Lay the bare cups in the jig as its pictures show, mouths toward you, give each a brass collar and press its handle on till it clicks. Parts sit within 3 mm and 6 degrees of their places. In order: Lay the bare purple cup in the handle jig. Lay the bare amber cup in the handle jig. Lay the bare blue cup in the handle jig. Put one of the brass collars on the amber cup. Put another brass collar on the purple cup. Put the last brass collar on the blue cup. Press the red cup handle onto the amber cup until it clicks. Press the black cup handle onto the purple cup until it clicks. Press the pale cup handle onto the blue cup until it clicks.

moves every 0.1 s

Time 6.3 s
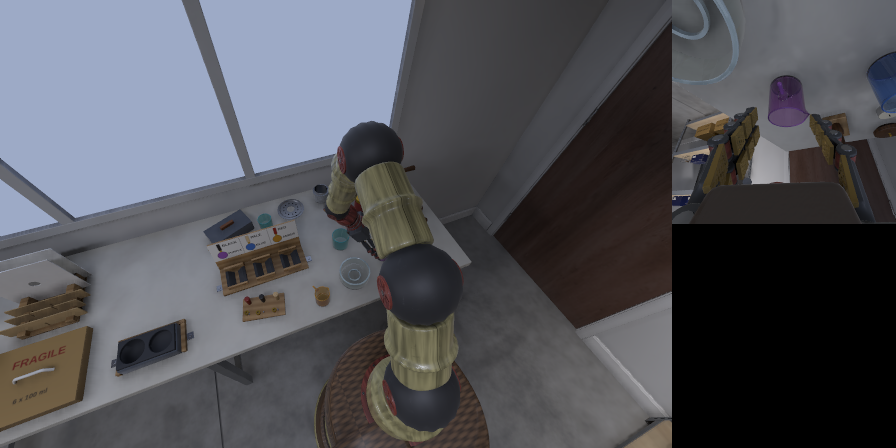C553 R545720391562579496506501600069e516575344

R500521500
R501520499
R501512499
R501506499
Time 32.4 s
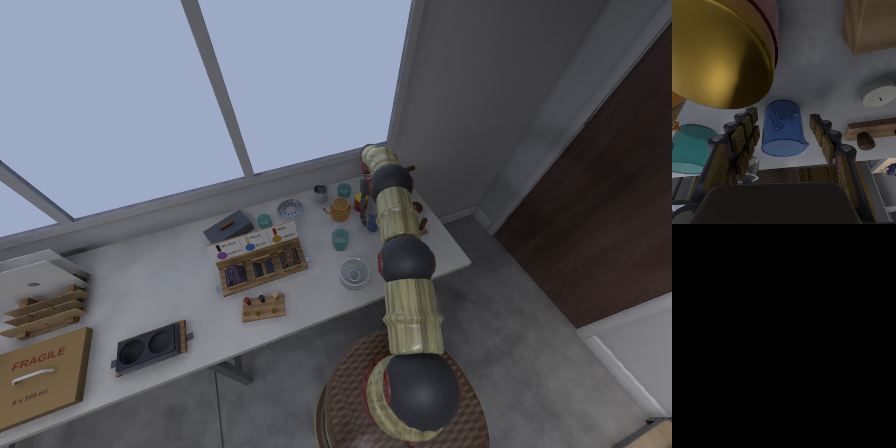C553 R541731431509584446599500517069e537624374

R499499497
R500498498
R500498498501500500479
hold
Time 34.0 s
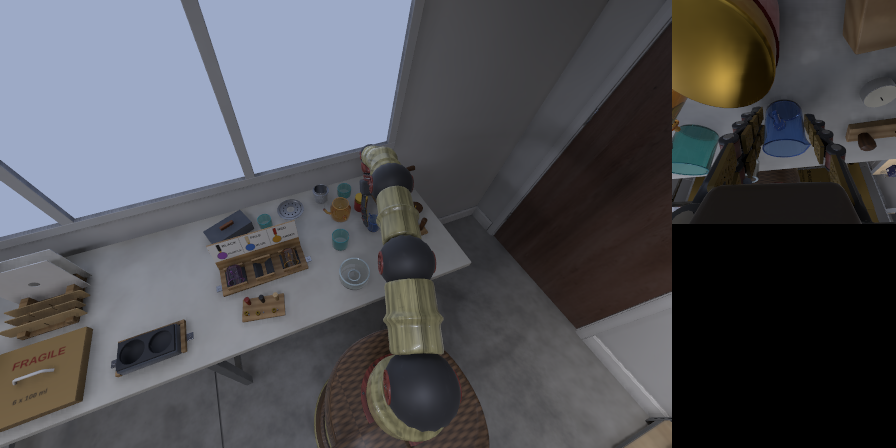C553 R541731431509584446599500517054e537623374

R499497497
R498497497
hold
hold
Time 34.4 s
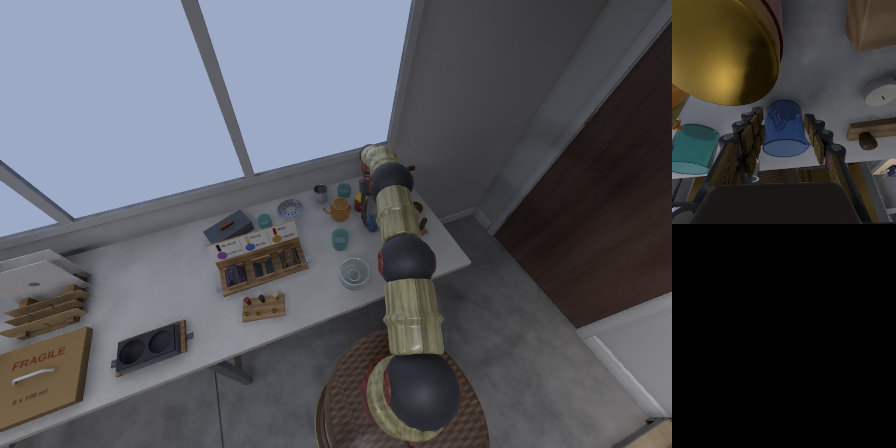C553 R541731430509584447599500517054e536622374

hold
R500493498
R499486497
R494476495503500500500
R488468492506500500500
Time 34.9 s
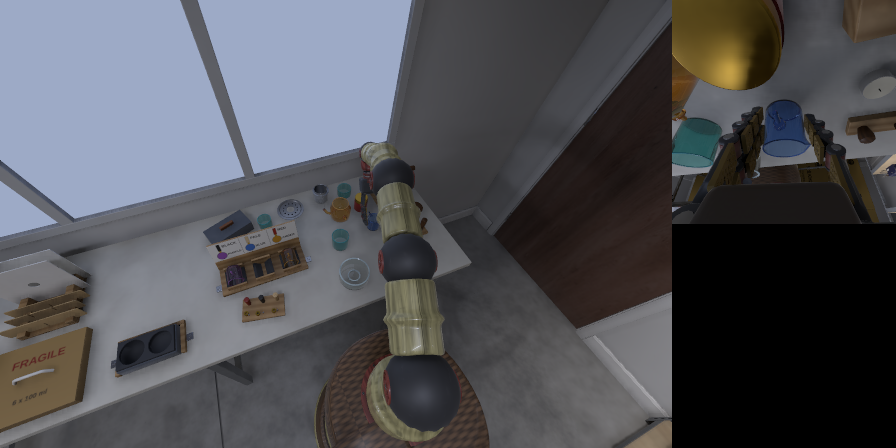C553 R540726429509585448599500517054e536616372

R481464489509500500500
R475465485511501500500
R469467482514501500500
R466468480516501501500
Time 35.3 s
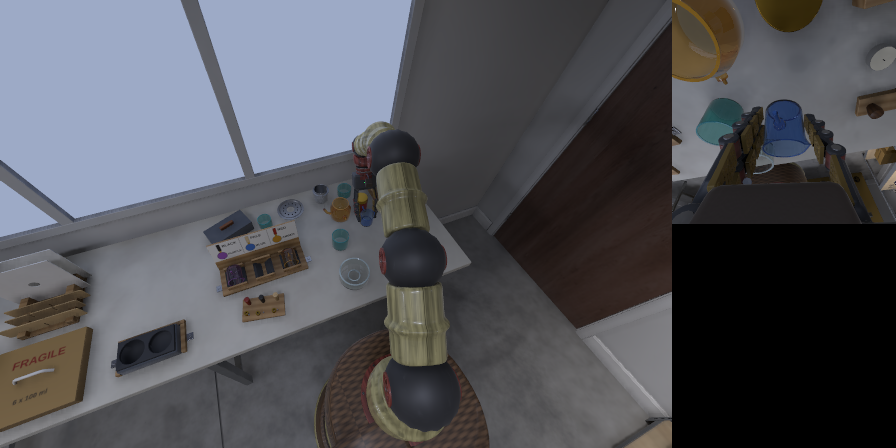C553 R530712424509592463599497516054e531589363

R463470478517501502500
R461473477517501503500
R459478477517501504500
R458483476517501505500
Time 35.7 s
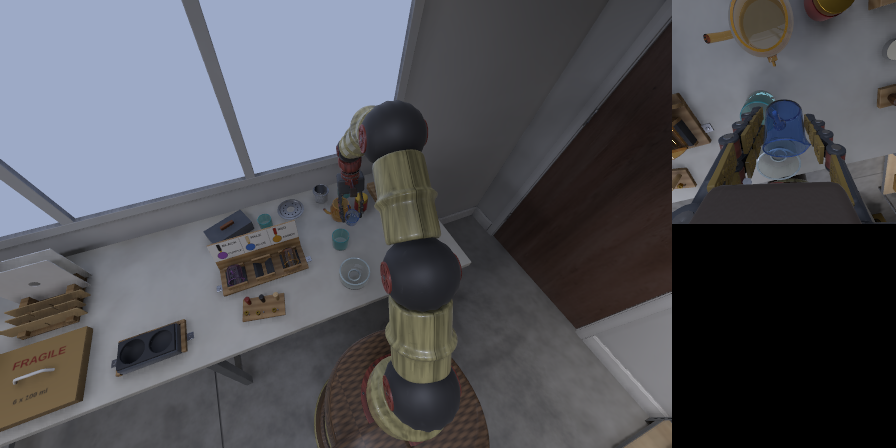C553 R514702416505599488599496513054e524565345

R457489475517501506500
R456492474516501507500
R455495474516500508500
R454497474516499508500
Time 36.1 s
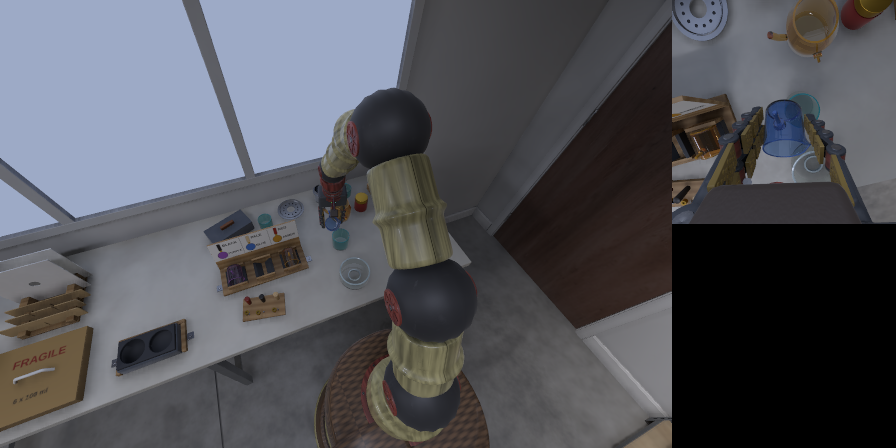C553 R495699406496599514599502512054e519553328

R454498474515499509500
R454498474515499510500
R455498474514499511500
R455499474514498512500
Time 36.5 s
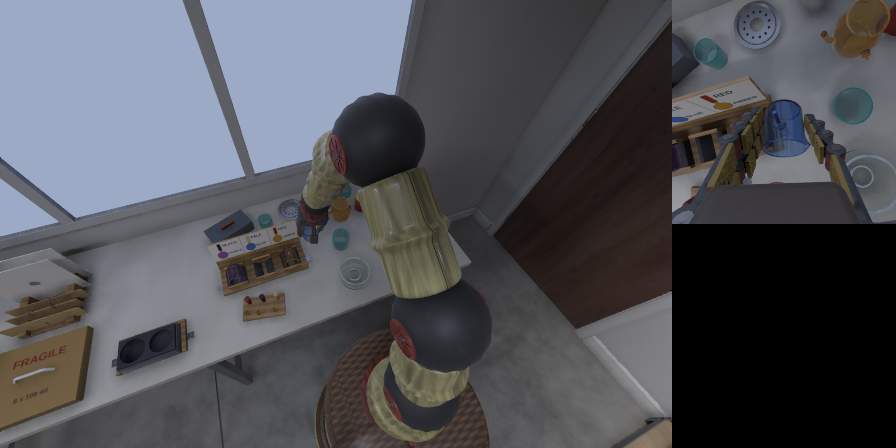C553 R475698395483592535598513515054e513548317

R454499474513498512500
R452499473513498511500
R452502473514496509500
R455507475515496506500
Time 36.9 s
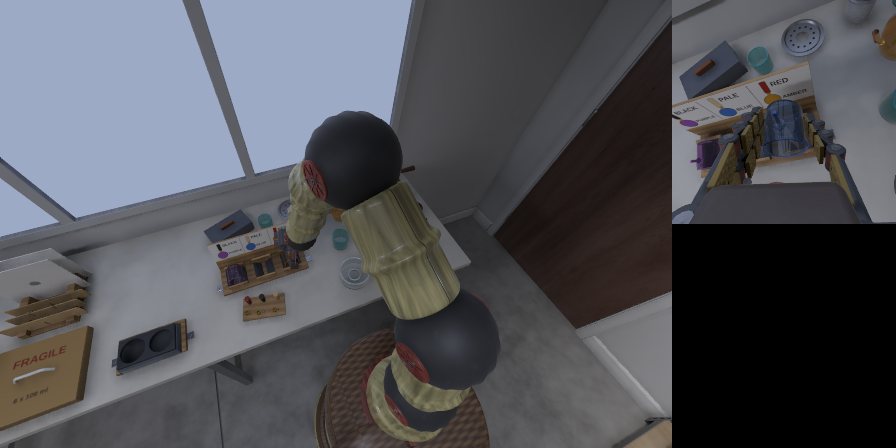C553 R455699384469579552595523521054e505550310

R459513477516496504500
R463518479517496503500
R468525481517497502500
R474528483516497501500
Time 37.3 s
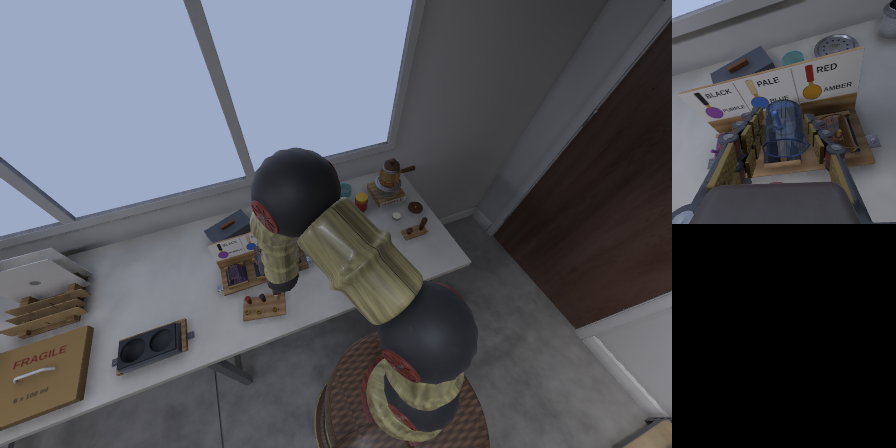C553 R439706375463563568593521531054e487563309

R482524488513498500500
R490516493509499500500
R496507497
Re486506507
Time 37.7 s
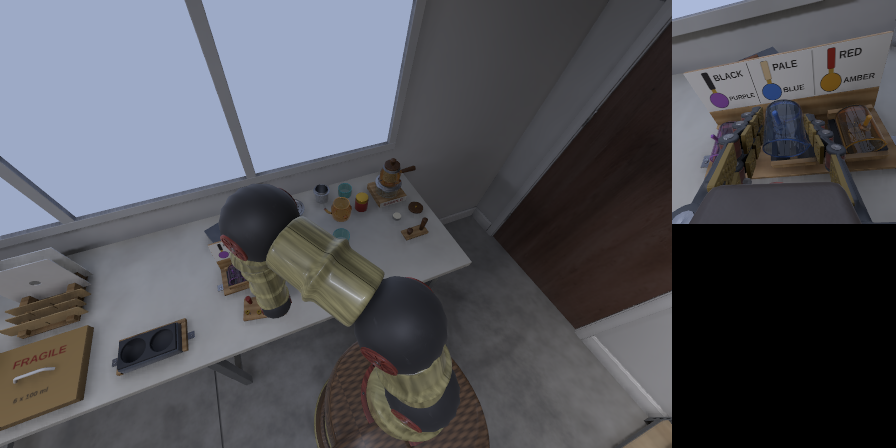C553 R434714372462553576592516535054e476575308

hold
hold
R500501502
R499504503
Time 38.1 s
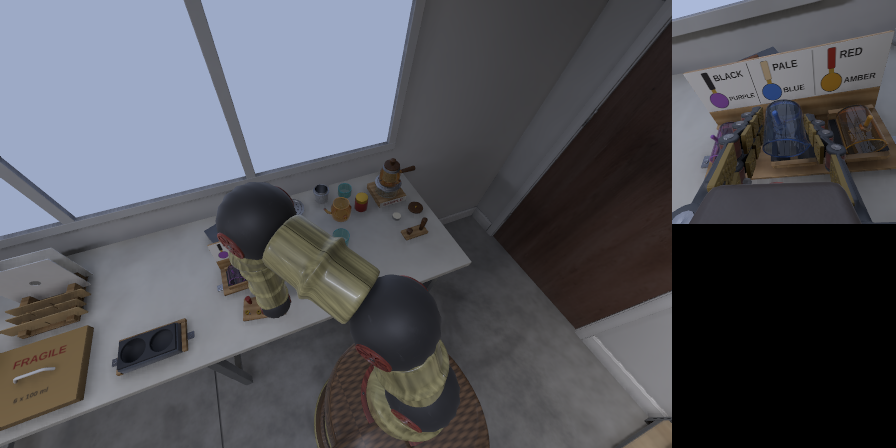C553 R434714372462553576592516535054e475575309

R500508504
R500510504
R500511504
R501512502
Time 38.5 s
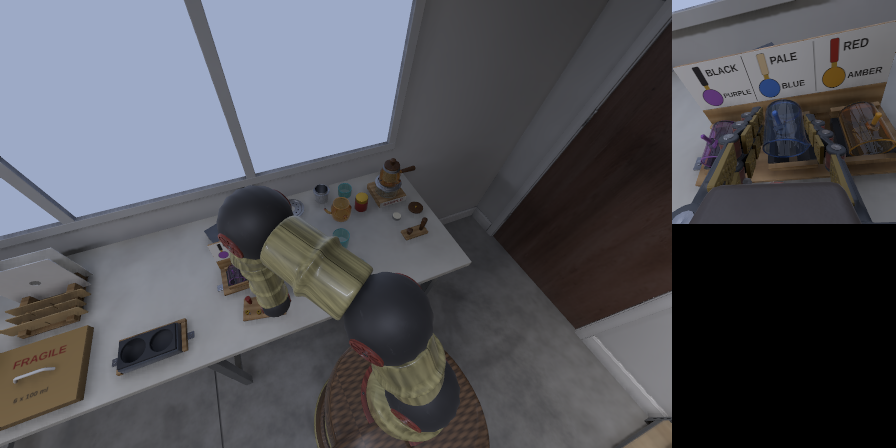C553 R433719374462553576592516535054e473579312

R502511500
R501509499
R501507499
R501506500
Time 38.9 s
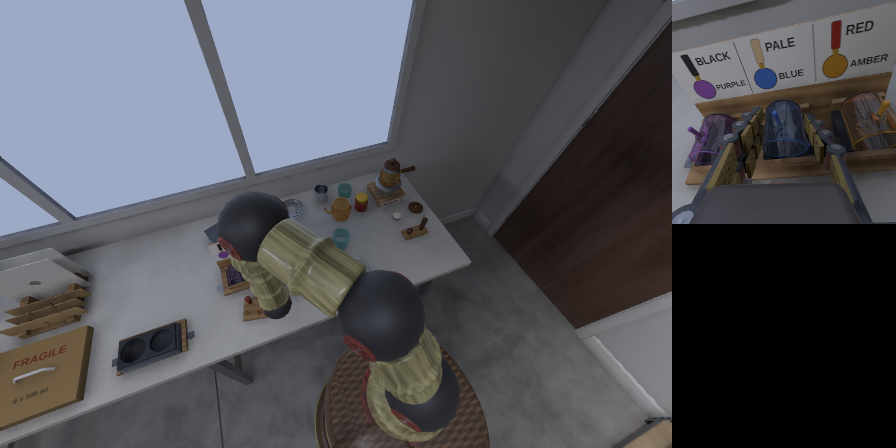C553 R433724374462553576592516535054e471584313

R502504500
hold
R501500499499499500500
Re495502504
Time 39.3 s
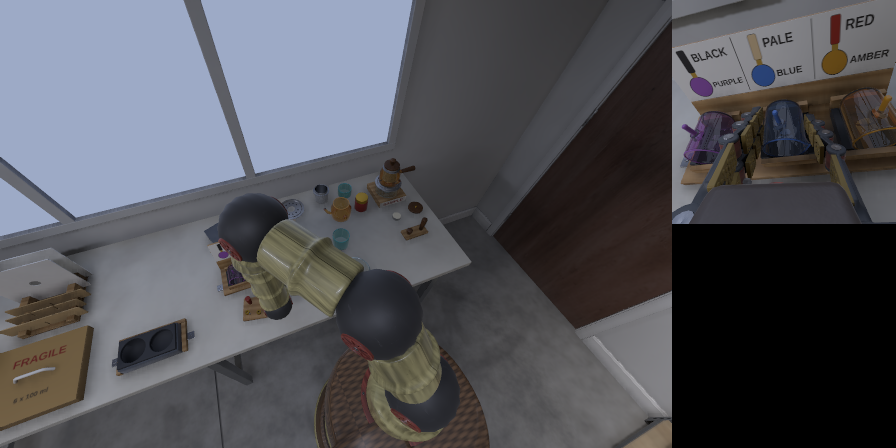C553 R433726375462553575592516535054e470585314

hold
hold
hold
R500498499500500500511
hold
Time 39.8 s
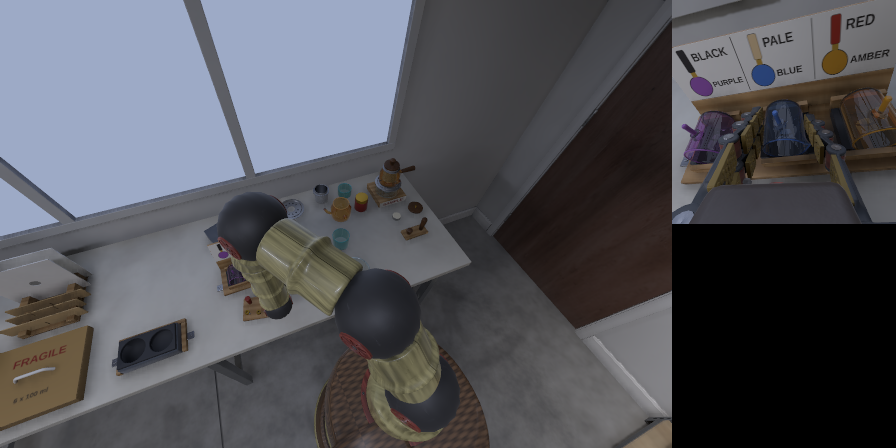C553 R433726374462553575592516535054e470585314

hold
hold
hold
hold
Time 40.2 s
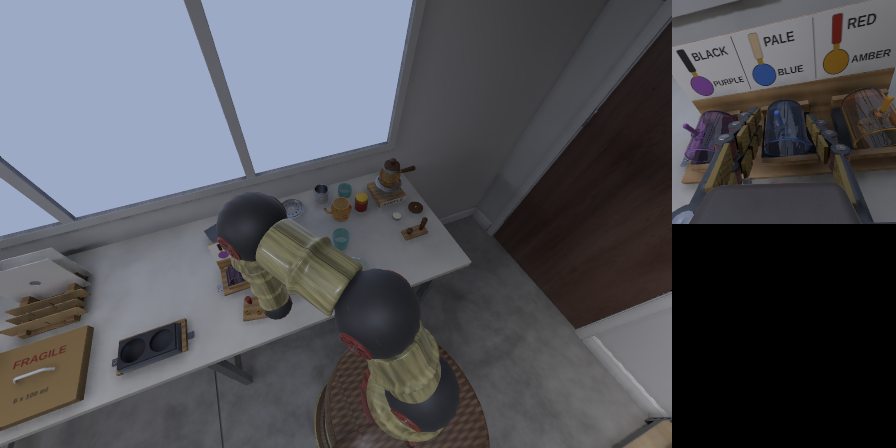C553 R433726374462554575592516535061e470585314

R502497499
R503493498
R503486495
R504477492499500500500
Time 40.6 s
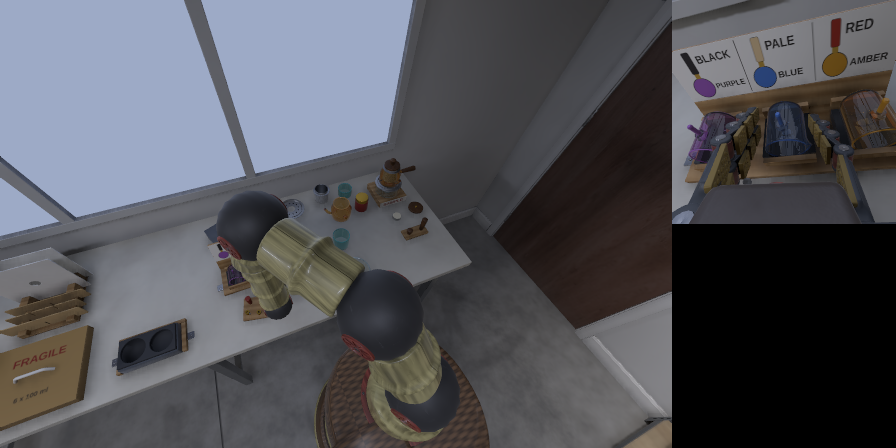C553 R433723373462554575592516535065e471583313

R504470489498499500494
R503468487495498501500
R502470485492497501486
R499475485490496500500
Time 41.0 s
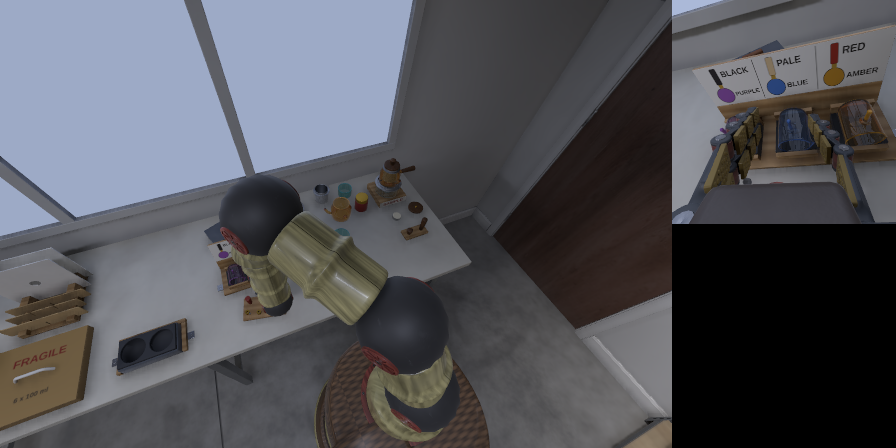C553 R434711368459558570591520537065e479568308

R497481483487494499475
R494487481485493497500
R493491479484491496475
R492495476485491494500
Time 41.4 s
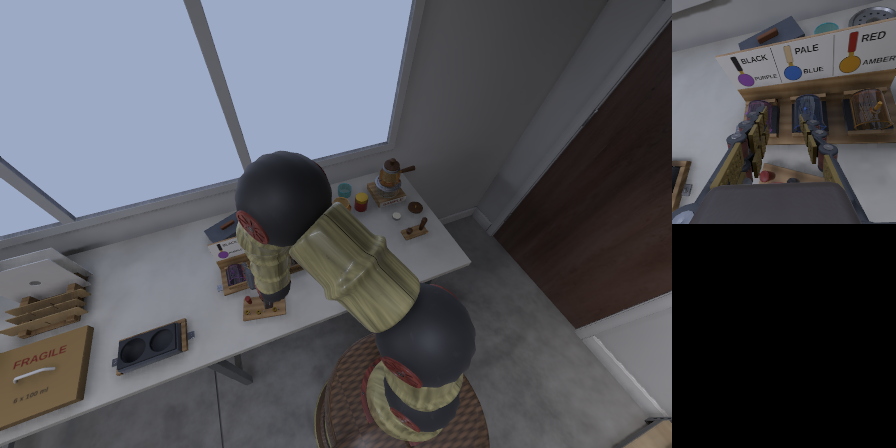C553 R431705360455572553588524541038e488556304

R493497475486490493488
R492498475487489491500
R493499477489489489500
R494501478491490487500
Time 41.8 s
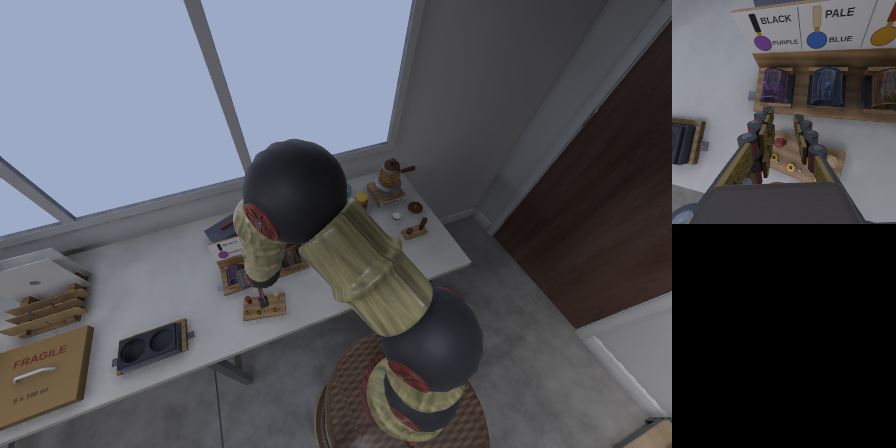C553 R427705350459586532584521550026e491551301

R495503479492490486500
R495505481493490487500
R496507484494491488500
R496509485494491488500
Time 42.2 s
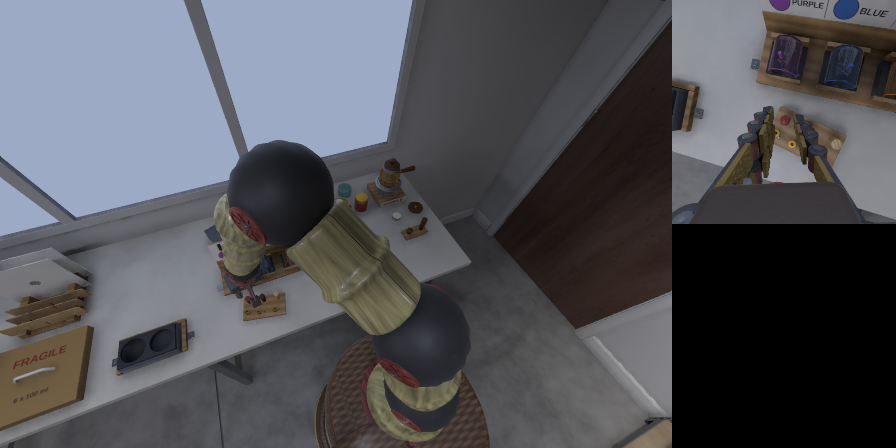C553 R425708342474595518579511560026e488552300

R496512485493491487500
R497515486493491486500
R498516487493491487500
R498515488493491489500
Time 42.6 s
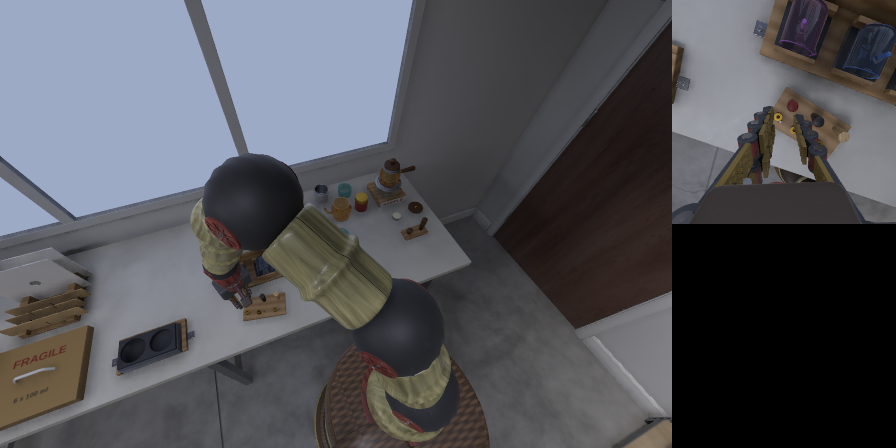C553 R424715336492600506572502570026e479558303

R499510491495494492500
R501505494497497495500
hold
hold
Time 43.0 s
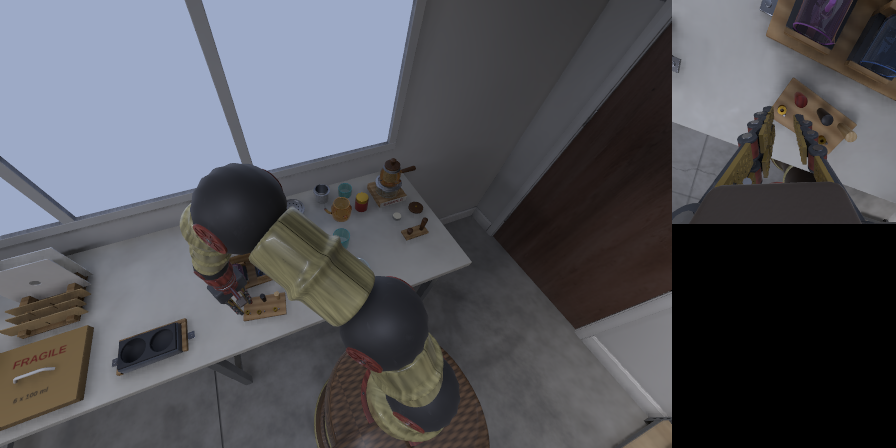C553 R424718334500600500567500574026e474562304

hold
hold
hold
hold
R502499501
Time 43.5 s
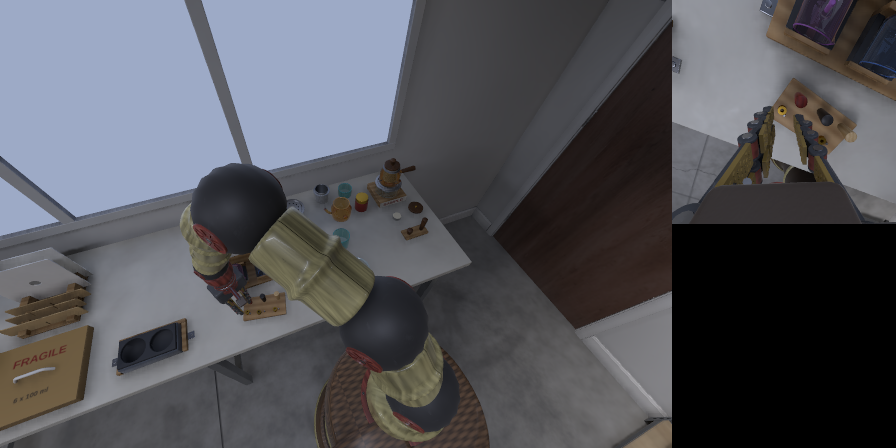C553 R423718334500600500568500574026e474562304

hold
R502499501
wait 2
R501498499
R501499498
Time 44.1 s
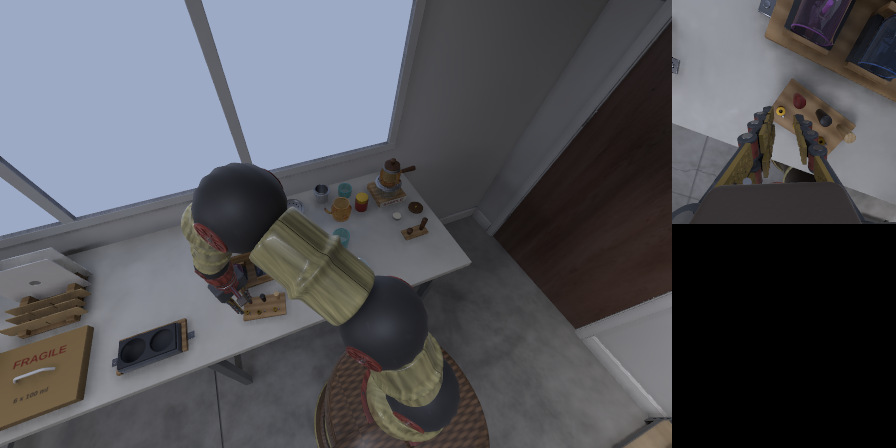C553 R423718334500600500568500574026e474562304

R500502497
R500505497
R500510497
R501515498
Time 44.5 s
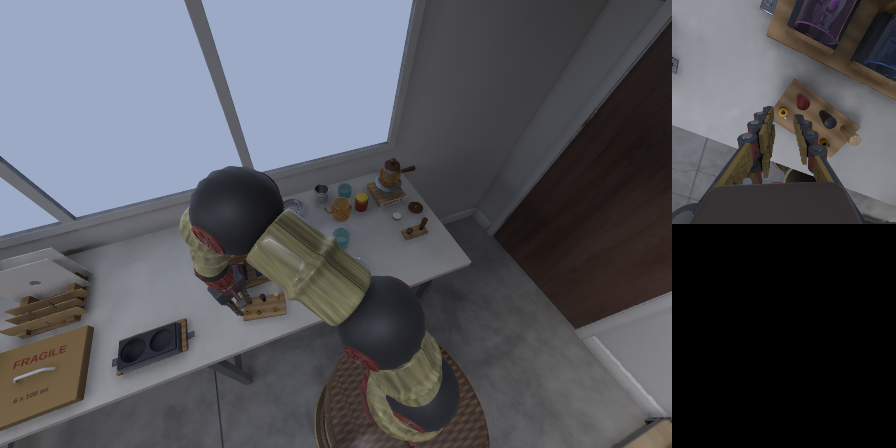C553 R423721334500600500568500574026e472564305

R502518498
R502519499
R501517499
R501513500
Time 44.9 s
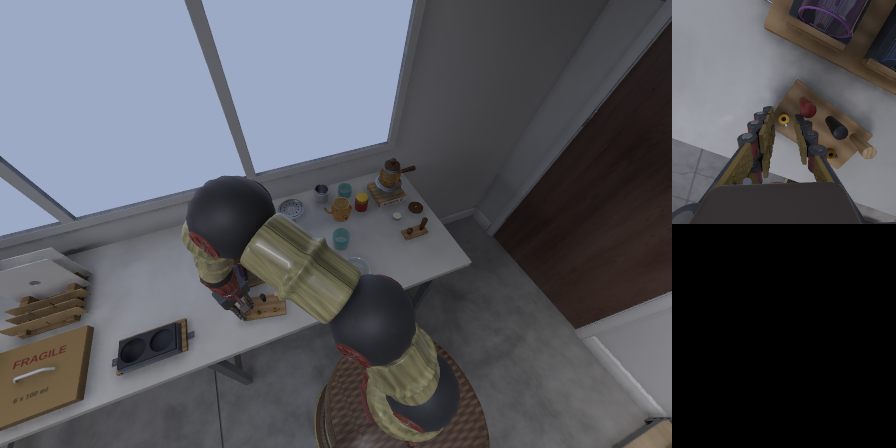C553 R423730333500600500568500574026e468570307

R501508499
R502504499
hold
hold
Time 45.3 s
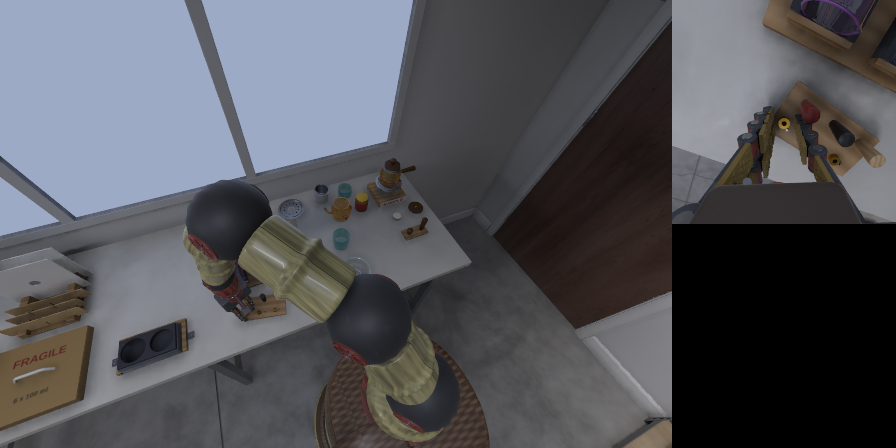C553 R423733333500600500568500574026e467572307

hold
R501499500500500500483
hold
hold
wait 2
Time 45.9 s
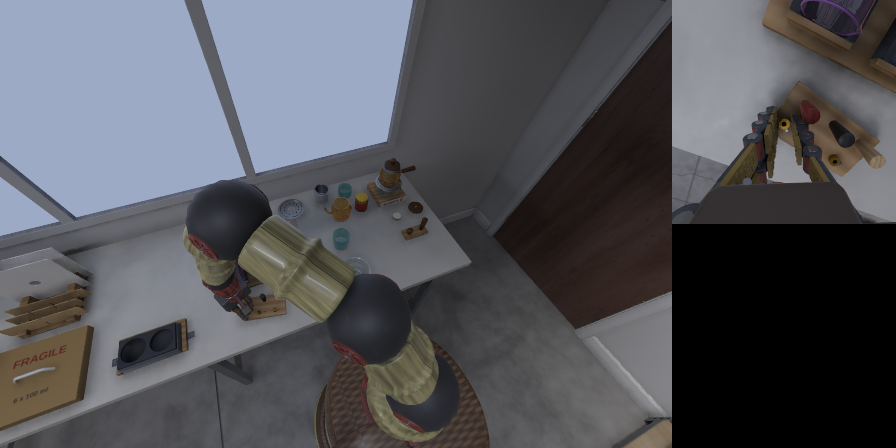C553 R423733333500600500568500574014e467572307

hold
hold
hold
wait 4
R502497499
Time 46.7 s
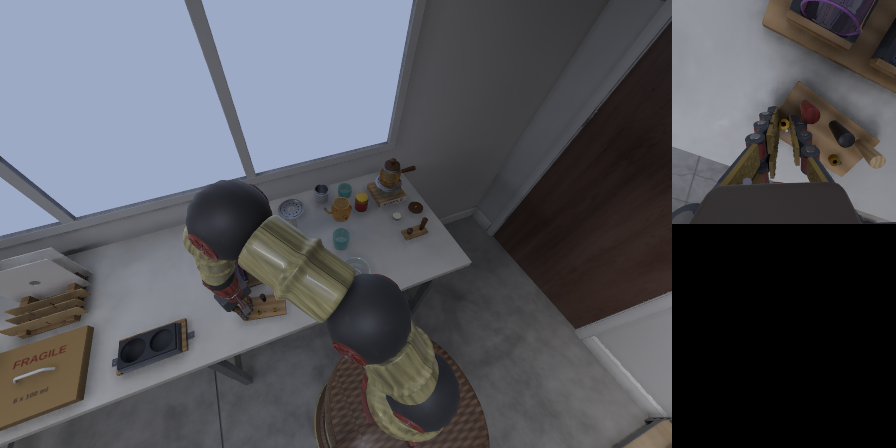C553 R423733333500600500568500574013e467572307

hold
hold
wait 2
R501493499
R501486499
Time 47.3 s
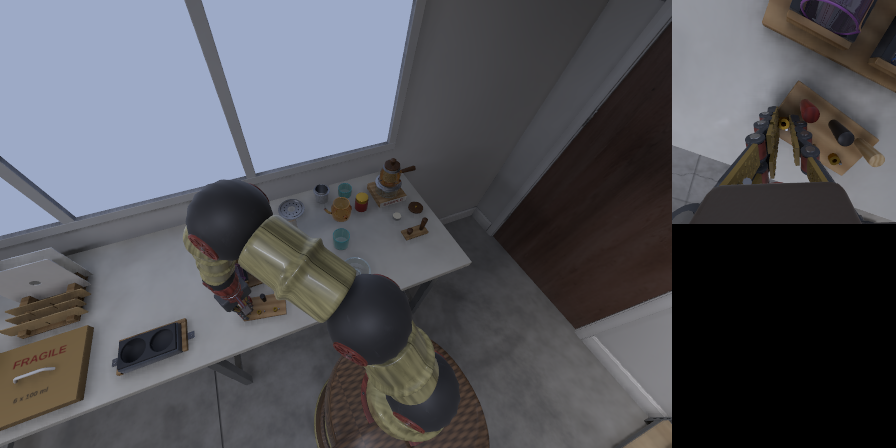C553 R423732333500600500568500574013e468571307

R502475500
R503467501
R505465507500501500500
R509469512500503500500
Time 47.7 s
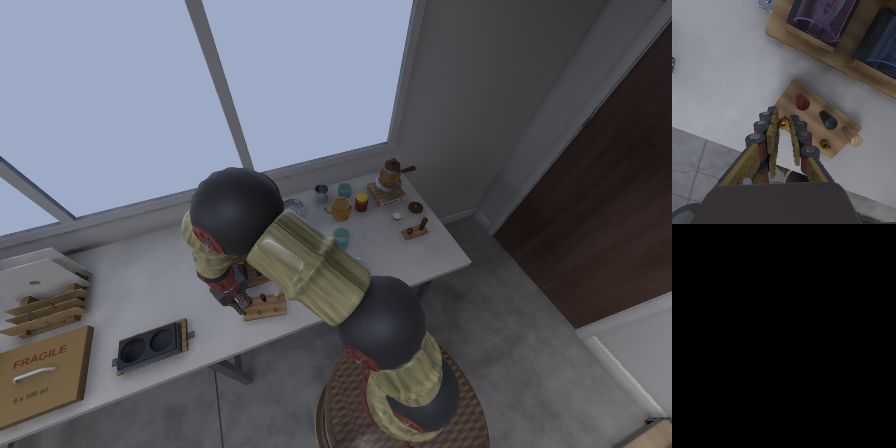C553 R424720334500600501568500573013e474563305

R514476520499506500500
R519481528500508500500
R524486535500509499500
R528490540500511499500
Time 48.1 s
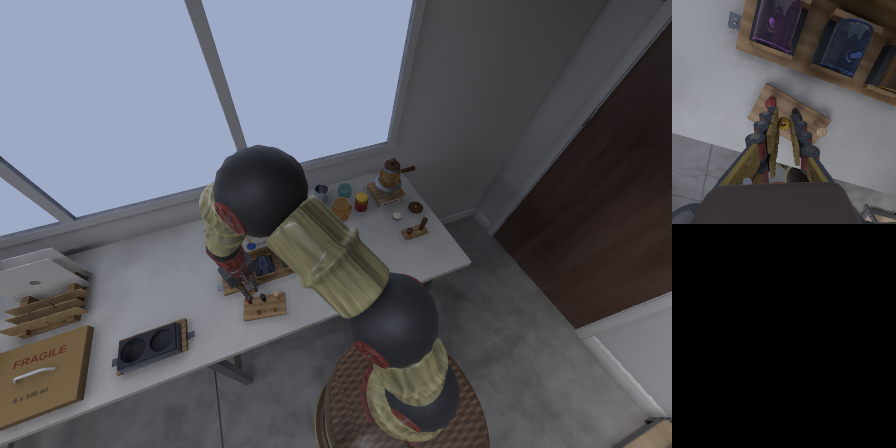C553 R431712346500600500575500566013e481558309

R530492544500512500500
R532494545501512500500
R532494545501512500500
R531494545501512499500
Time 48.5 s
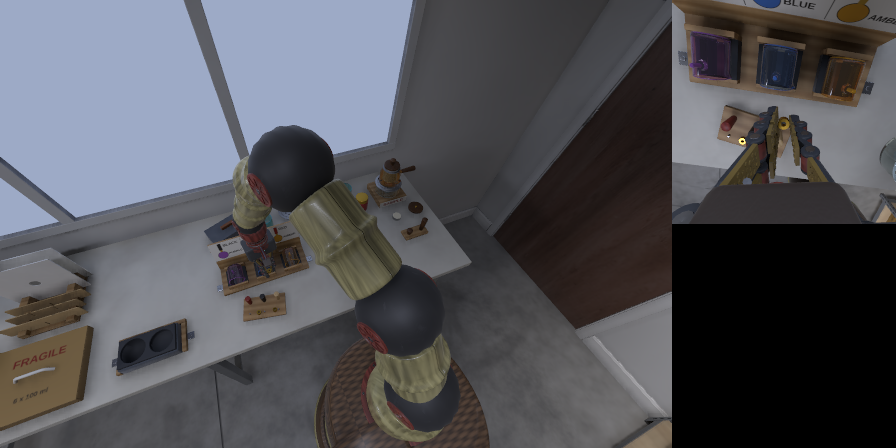C553 R444710365499600499586501551013e489558318

R531494544501511499500
R529495541501510499500
R522496531501508500500
R514496520501505500500
